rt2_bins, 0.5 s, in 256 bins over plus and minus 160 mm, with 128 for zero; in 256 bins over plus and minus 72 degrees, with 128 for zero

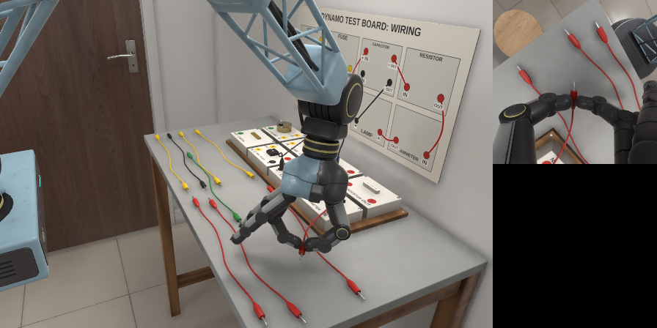R 585 -219 54, -20 -11 -97, -75 66 8, 4, tips 0 -16 158, 30 116 164, 0 11 160, -30 115 165. Camera 241 -652 503, 42 79 -46, 89 -46 0

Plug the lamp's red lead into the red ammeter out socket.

0 145 159 145 144 115 185 255 128 131 127 128 123 131 128 125 126 128 122 131
